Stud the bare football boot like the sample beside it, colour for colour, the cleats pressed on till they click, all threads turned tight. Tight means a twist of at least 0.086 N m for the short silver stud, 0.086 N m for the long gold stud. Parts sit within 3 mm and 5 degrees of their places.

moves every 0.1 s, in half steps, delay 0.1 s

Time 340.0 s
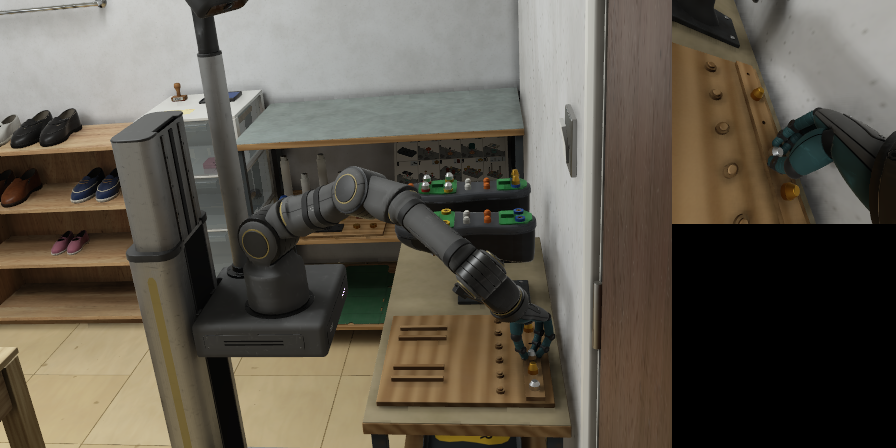C523 R565692546500600500590500544011t513526604i520550605m505550605e498629593

hold
hold
hold
R500492500
R499482502
R497464508
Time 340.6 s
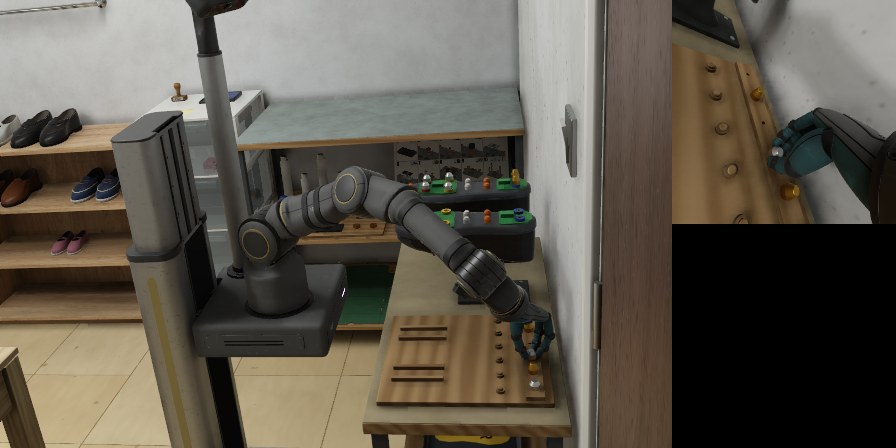C523 R565691546500600500590500544011t513526604i520550605m505550605e498628593

R495448518500496500500
R486434543500484500500e493458533
R479426570500472500500
R472424591500464500500
R468426604500462500500
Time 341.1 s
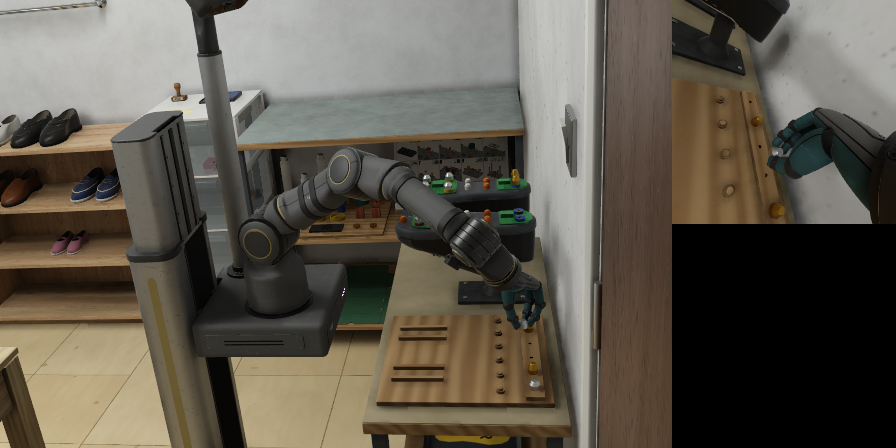C523 R561677557500600500583500556011t513526604i520550605m505550605e495618601

R465428609500460500500
R466428611501458503500
R466428611501458503500
R467428610501458503500
R465428609502460501500t500508498i499495498
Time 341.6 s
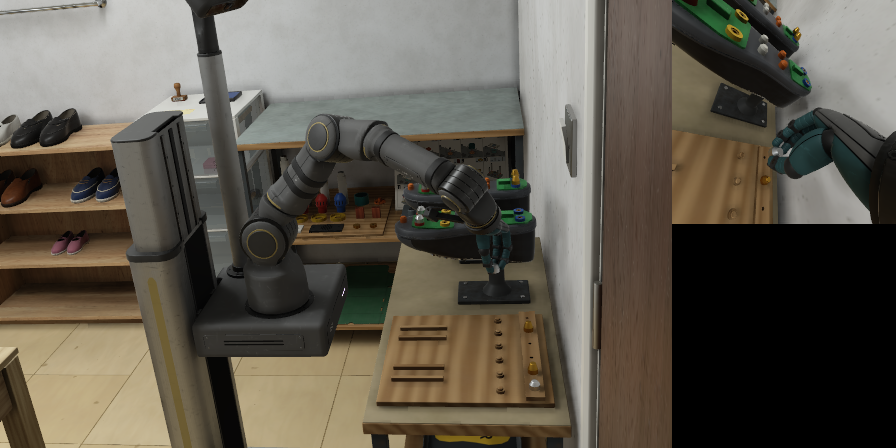C523 R554662579500600499565500576011t513526604i520550605m505549605e487606611

R464428610502460501500
R466430611502458501500
R465434613502458501500
R465442616502458501500
R464454617500460500500
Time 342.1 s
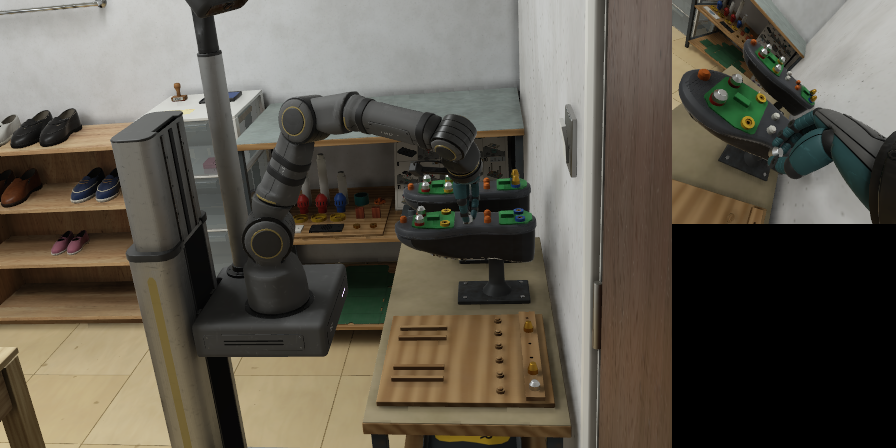C523 R546646606500600500534500594011t513525604i520549605m505549605e472597620

R466478611500466500500
R469504599502472501500
R478524567
R489530536502492501500
R497524512
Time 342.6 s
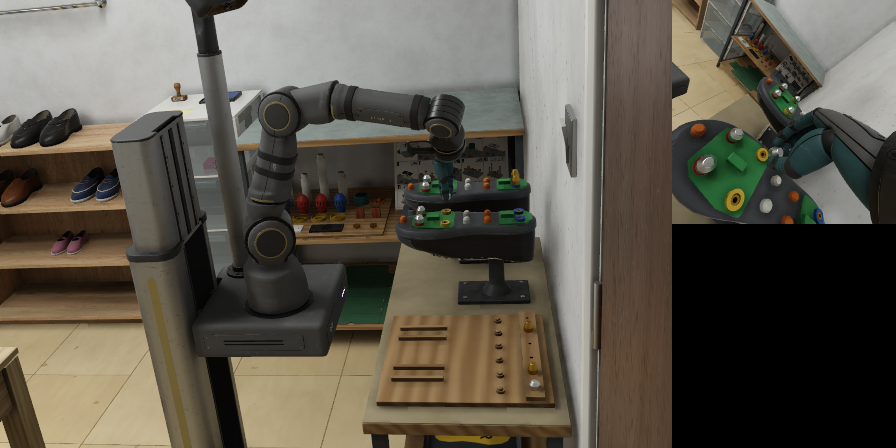C523 R539646626500600500516500599011t513525604i520549605m505549605e464594623

hold
hold
hold
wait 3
R501504496
R499508494
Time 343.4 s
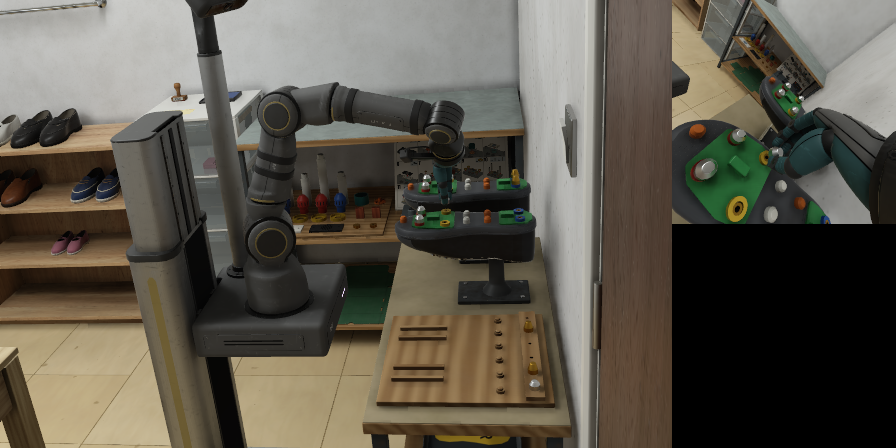C523 R539648626500600500516500599011t513525604i520549605m505549605e464594623

R499510494
R498510496
R501510498
hold
R503506502
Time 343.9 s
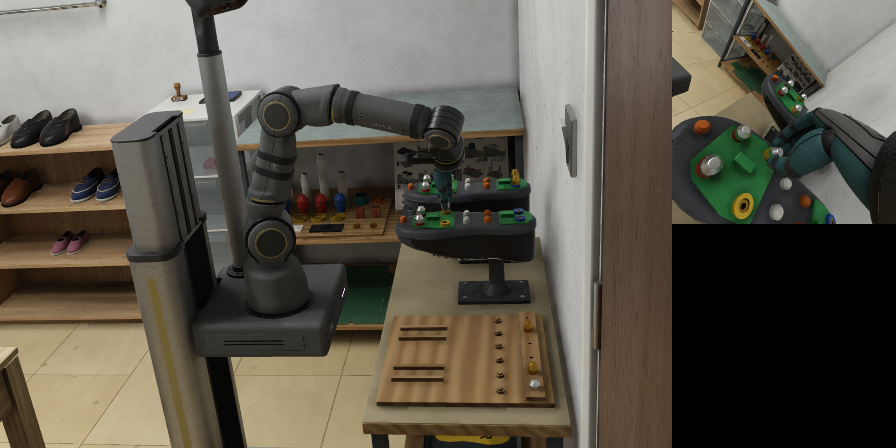C523 R539650626500600500516500599011t513525604i520549605m505549605e465594623

R503506502
hold
R501504498t499508498i499496499
Rt499507498m500497499
R499502497500502500500
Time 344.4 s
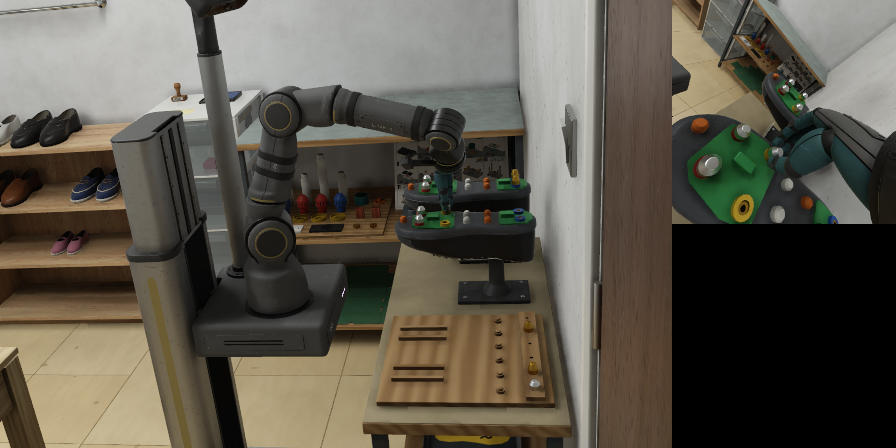C523 R540651626500600500516500599011t512526604i520550605m505549605e465594623

R499500497500508500500
R499502497500522500500
R499502497500558500500t500508498m500496498
R499500497497594501500
R499500497499620502500
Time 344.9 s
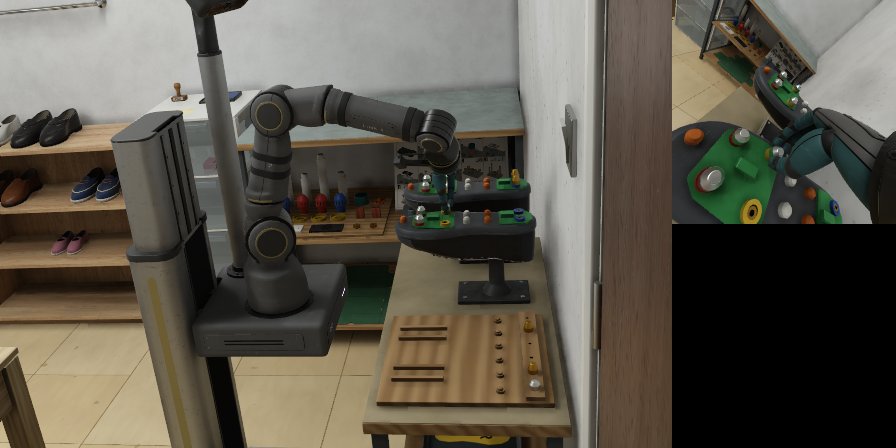C523 R539651626500600500537500593011t511526604i520550605m505550605e461593623

R499500497500628500500
R499500497501628498500
R499500497499626497500t502506499i499494498m500494498
R501500498498624499500
R500500500498624499500
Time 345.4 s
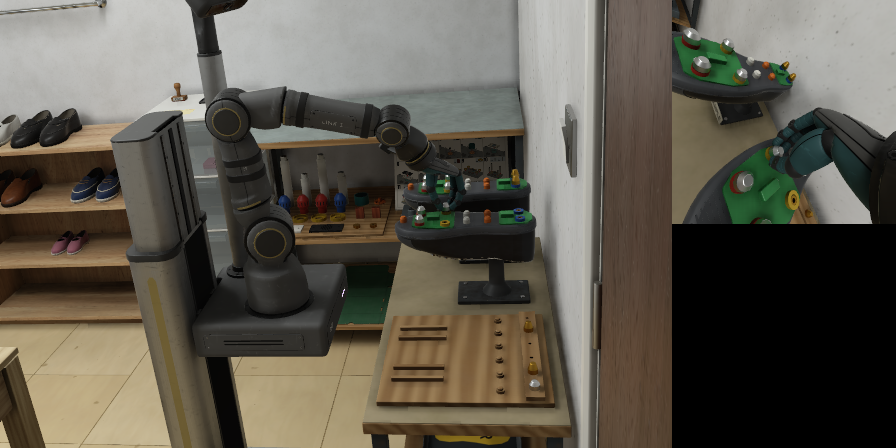C523 R539651626499600500599501512011t511527604i520550605m506551605e437593623

R500498500498626499500e502502544
R500498500498630499500
R501498498498632499500
R501496498498632499500
R501496498498632499500
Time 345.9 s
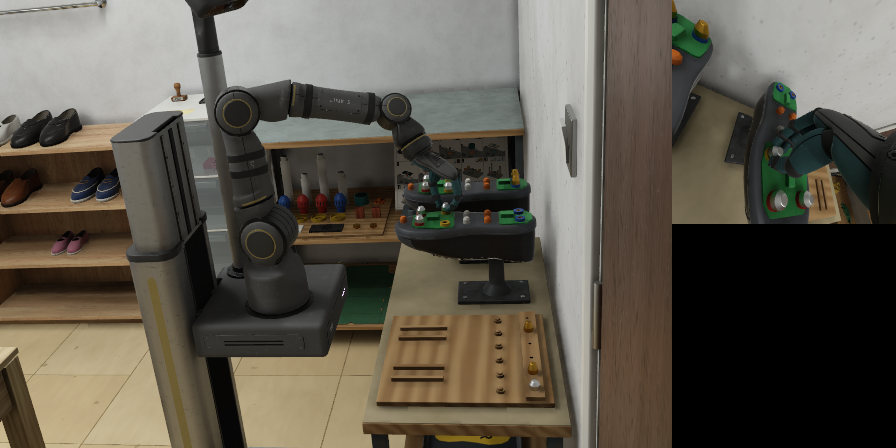C523 R539651626499600501565501424011t511526604i520550605m506551605e444592630

R500494500498630499500
R500494500497596498500t502507498
R500494500
hold
R500496500500504500500
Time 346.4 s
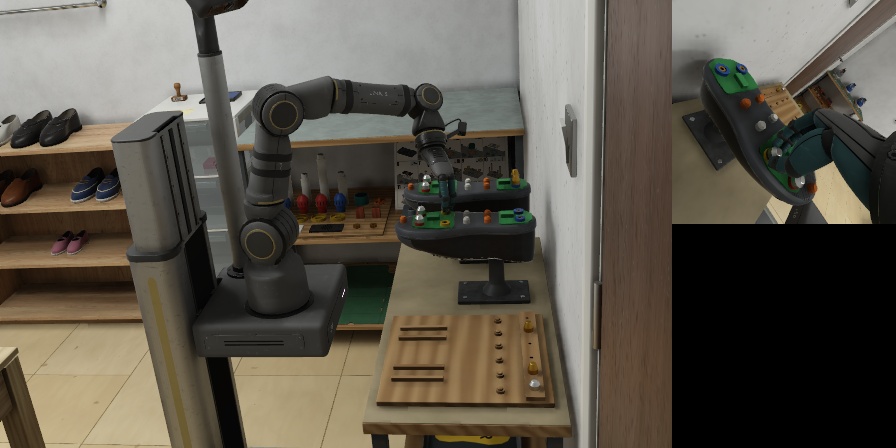C523 R540650626500600500508500400010t512527604i520549605m506550605e461593626

Rt502505499i499497499m499496498
Rt501502499
hold
hold
Rt501502500i500499500m500498499
R500502500502492501500t500501500i500499500m500499500
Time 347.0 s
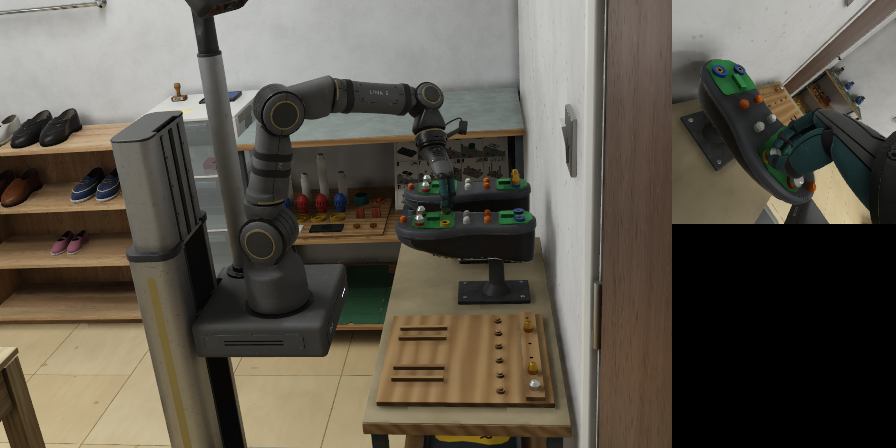C523 R540650626500600500507500400008t513527603i519548605m505549605e461593626

R500502500502454501500t500499500i500501500m500501500
R500504500502410501500t500498500i500502500m500502500
R500504500500378500500t500497500i500502500m500503500
R500504500500368500500t500497500i500503500m500503500
R498504499500366500500t500497500m500503500
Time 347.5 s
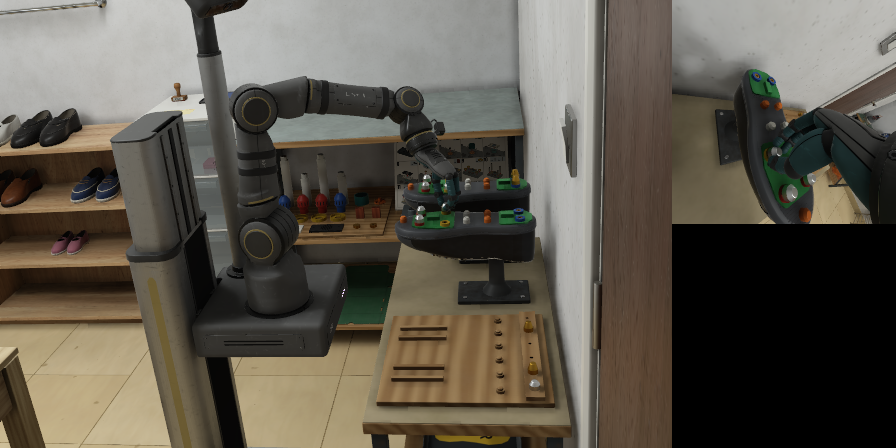C523 R539651626499600501558501419014t513525604i520551605m505552605e449592629

R499500497501366498500m500502500
R501498496501370498500t500501500
R502498497499374497500m500501500
R502500497499376497500i499499499m500499500
R502502497501376498500
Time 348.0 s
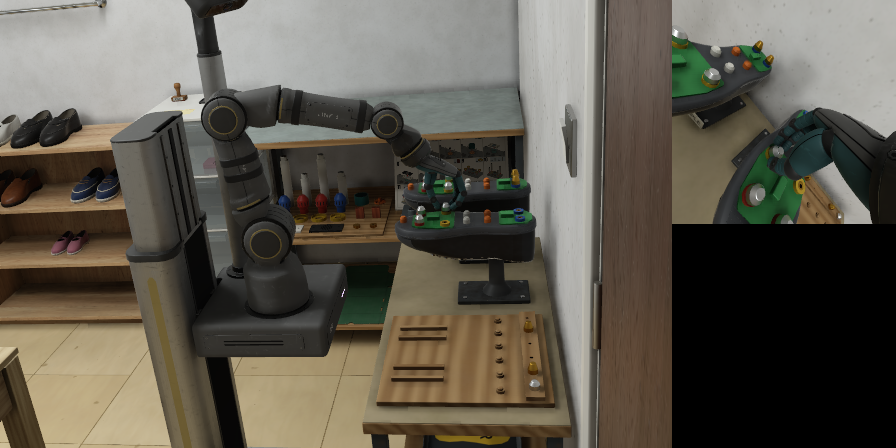C523 R539651626499600500599501515016t513525604i519553605m505555605e437593623

R502502497501372498500m500499500
R502500497501368498500t500499501i501503501
R502500497501366498500t500502501m501495500
R504500498501366498500t500503501
R503502499501398498500t500504500
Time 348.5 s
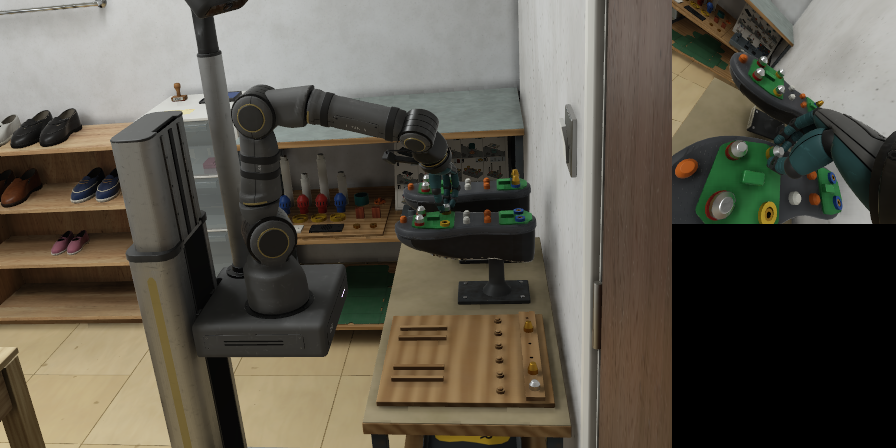C523 R539651626500600499540501592015t513525605i520555605m506551605e458593623

Rt500501500i500499500m500499500
R498500499500514500500t501505498i500497499m499499499
R498500499500574500500t501509497i500495498m499497498
R497500498500614500500i500496499
R497500501500630500500
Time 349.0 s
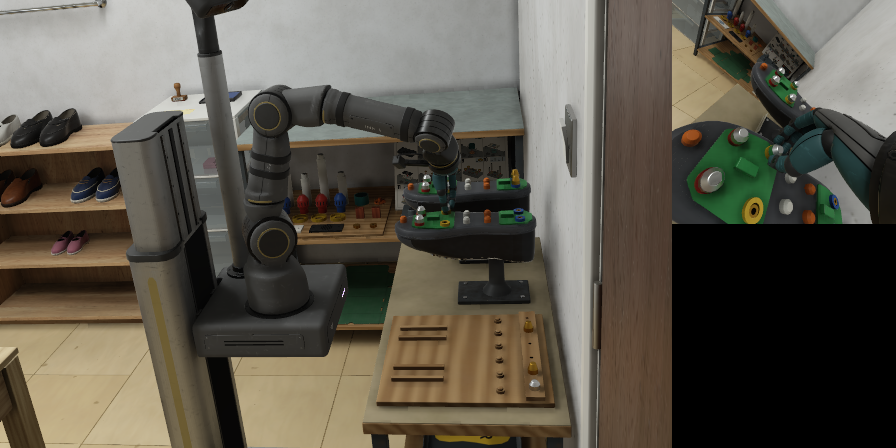C523 R540652625500600499551501586011t512527604i520553604m505550605e455592622

R497500501500632500500
R499498502501630498500
R501498503499628497500i499497499
R501498503499626497500
R502498501499626497500
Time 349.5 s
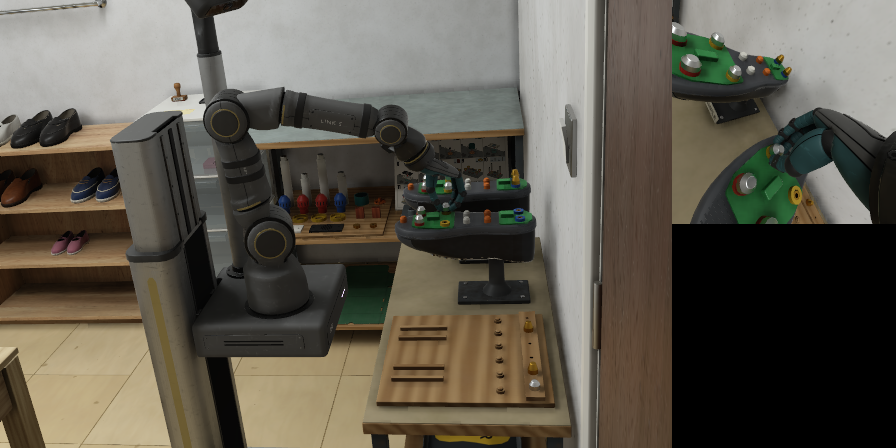C523 R539652626498600500600502503011t512528604i520553605m505551605e436593623

R502498501499628497500
R503498502497632498500
R504498501497634498500
R504498501497636498500
R504498498498636496500
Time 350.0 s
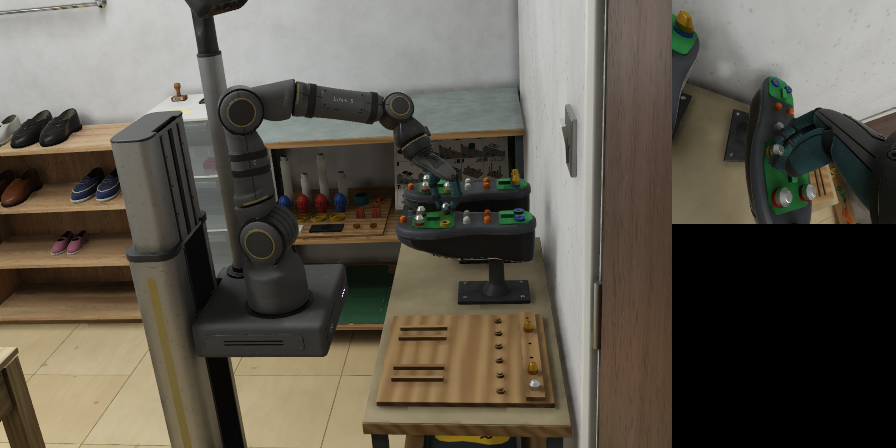C523 R539652626499600501556501417011t512528604i520553605m505551605e447592629

R504498498497614498500t501503499i500498499m500498499
R504498498497570498500t500501500i500499500m500499500
R504498498498508499500t500499500i500501500m500501500
R501496498500444500500i500503500m500502500
R501496498500398500500t501499500i500503500m500503500
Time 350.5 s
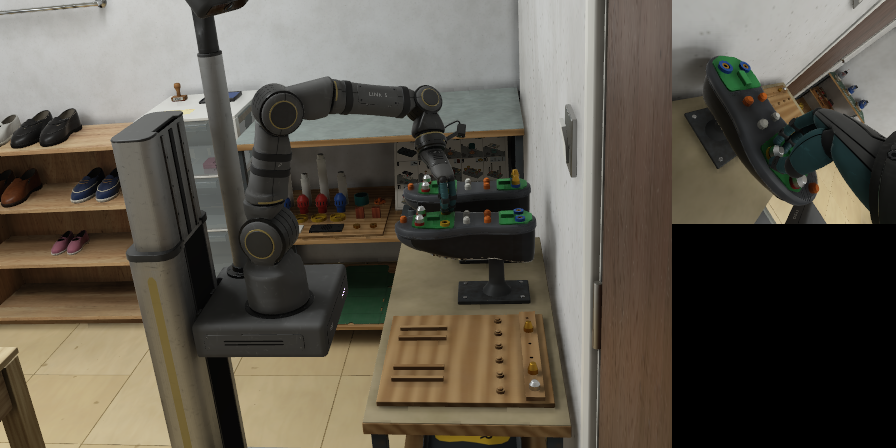C523 R539652626499600500522500402014t511526604i520553605m505552605e458593627

R498498499500374500500i500502500
R499496497501368498500i500500501
R499496497501370498500t500499500i500499500m500502500
R502494497501372498500t501498500i500500501
R502496497499374497500
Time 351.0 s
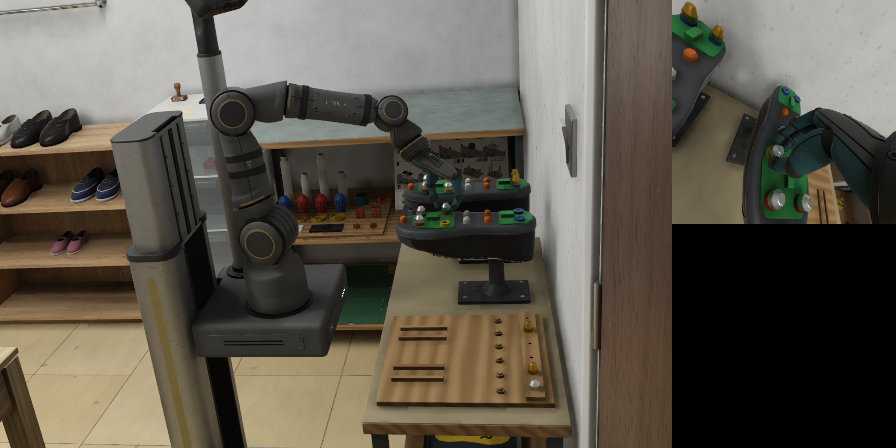C523 R539651626499600501593501464017t512525604i520555605m505555605e437593629

R502498497499376497500t501498500i500501500m501501500
R502500497500376500500
R502502497500374500500
R504502498500370500500
R504502498501368498500t500502500i500498500m500498500
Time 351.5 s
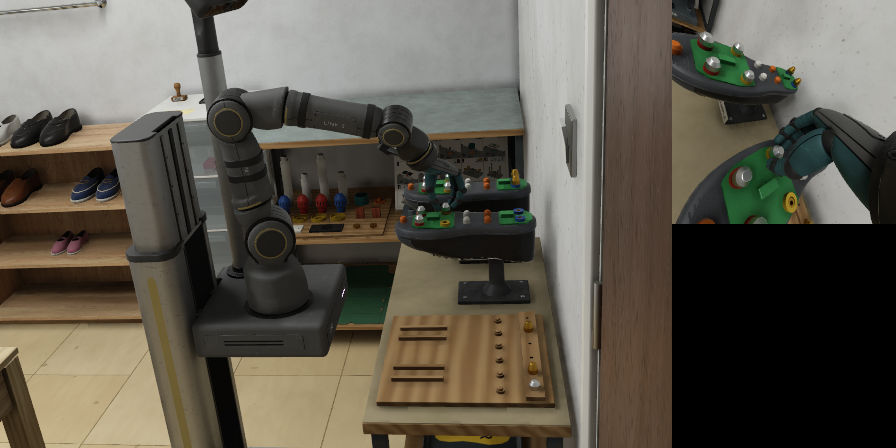C523 R539651626499600500582501557020t512523604i520556605m506556605e444592620

R504502498501366498500t500504500i500496500m500496500
R504502498502372497500m500496500
R501500498503412499500t500504500i500496500m500495500
R500500500502464501500t500499500i500496500m500495500
R498500499500534500500i500501500m500495500
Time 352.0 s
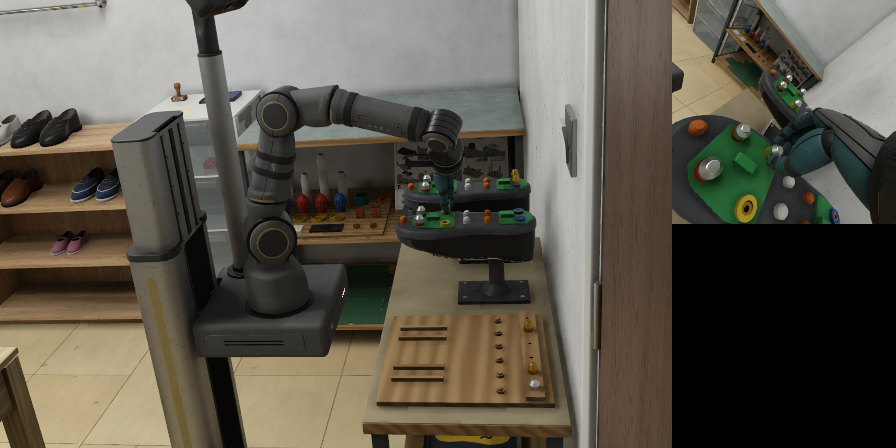C523 R540651626500600500518500598013t513525604i520552605m506551605e465594624

R498500499500588500500t500503499i500499499m500499499
R497500498500620500500t501509498i499498499m499499499
R497500498500632500500i499496499m499498498
R498500499500632500500m499496498
R500498500499630497500
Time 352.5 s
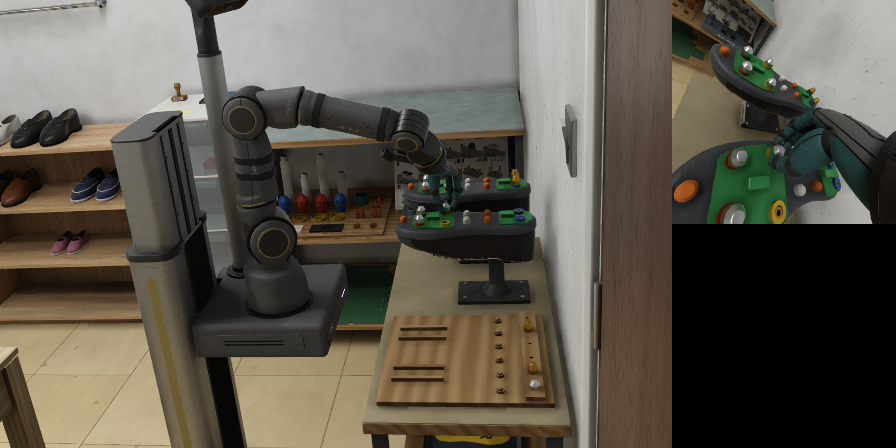C523 R539652626498600500585502553012t512527604i520552605m505552605e443592620

R500498500499626497500m500495498
R501498498498624496500
R503498499498626499500
R503500499498630499500
R503500499498634499500
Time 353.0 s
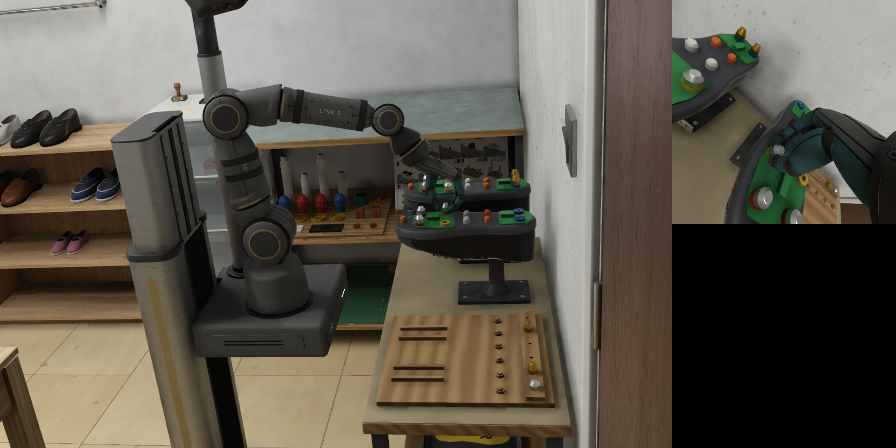C523 R539652626498600501591502459012t513527604i520552605m505551605e438593629

R503498499497634498500
R503498499497634498500
R501498498497632498500t501505499
R501498498497602498500t500502499i500498499m500498499
Rt500501500i500501500m500501500
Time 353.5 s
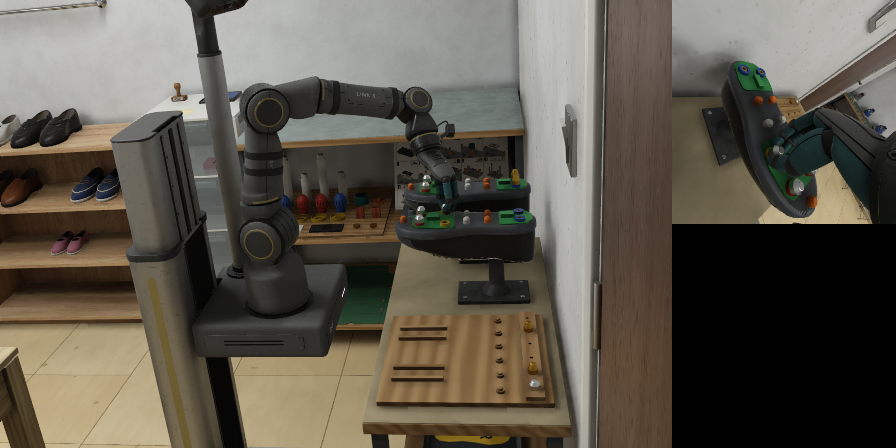C523 R539652626499600500516500401012t512526604i520551605m505551605e459593626

R501498498500486500500t500499500i500502500m500502500
R501498498502426501500i500503500m500502500
R499498497502386501500t501498500i500503500m500502500
R498498499500370500500m500502500
R499496497501368498500
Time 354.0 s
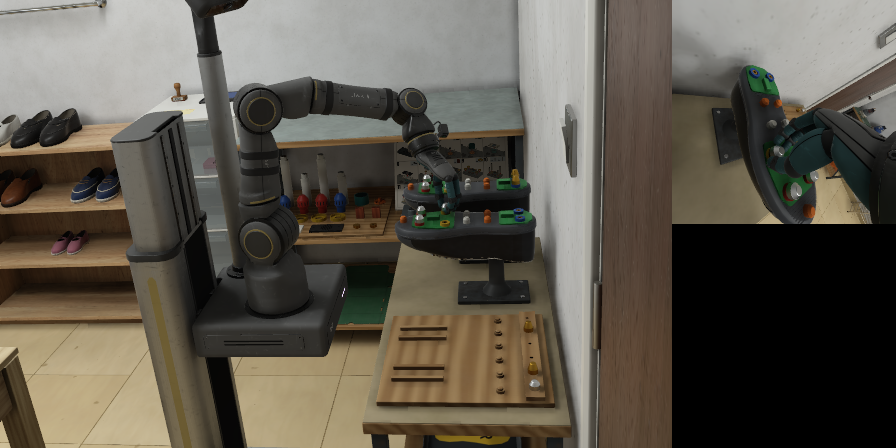C523 R539652626499600500562501421017t513524604i520555605m505554605e446592630

R499496497501370498500i500501500m500502500
R502496497501374498500t500499500
R502496497501376498500
R502498497501376498500
R502500497501376498500t500499500
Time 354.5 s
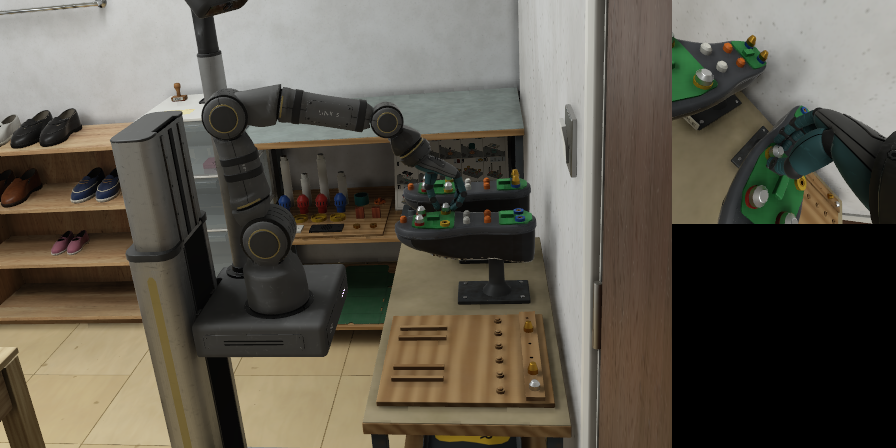C523 R539651626499600500600501508020t513523604i520556605m505556605e436593624

R502502497501372498500
R502502497501370498500
R504500498501366498500t500504500i500496500m500495500
R504500498501366498500
R503502499501384498500t500504500i500496500m500495500
